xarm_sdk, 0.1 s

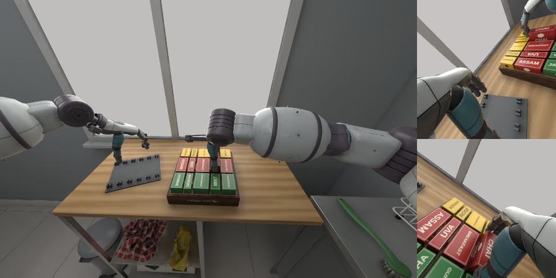R 692 -8 1025, 2 -3 -100, 100 1 2, 86, tips 21 6 153, 30 112 155, 6 112 155. L 699 351 1051, 0 1 -100, -86 50 1, 104, tips 21 5 153, 30 -120 154, 6 -120 154. Base. Head 2 32. Camera 222 3 1425, 85 3 -53, 3 -100 0
right.set_servo_cartesian([692.0, -8.4, 1025.4, 178.8, 2.0, 90.5])
right.set_gripper_position(612)
right.move_thumb(20.8, 6.0, 153.4)
right.move_index(30.2, 111.7, 154.8)
right.move_middle(6.0, 112.4, 154.5)
left.set_servo_cartesian([699.2, 350.9, 1050.5, 179.4, 0.5, -120.3])
left.set_gripper_position(746)
left.move_thumb(21.1, 4.6, 153.0)
left.move_index(29.8, -120.4, 154.5)
left.move_middle(5.8, -120.1, 154.4)
base.move(0.0, 0.0, 0.0)
head.move(1.9, 32.1)

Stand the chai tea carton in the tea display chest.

right.set_servo_cartesian([692.0, -8.4, 1017.3, 178.8, 2.0, 90.5])
right.set_gripper_position(507)
right.move_thumb(21.0, 25.0, 153.2)
right.move_index(29.1, 99.8, 155.0)
right.move_middle(6.2, 105.2, 154.2)
left.set_servo_cartesian([699.2, 350.8, 1050.5, 179.4, 0.5, -120.3])
left.set_gripper_position(744)
left.move_thumb(21.1, 4.5, 153.0)
left.move_index(29.8, -119.9, 154.2)
left.move_middle(5.8, -120.0, 154.4)
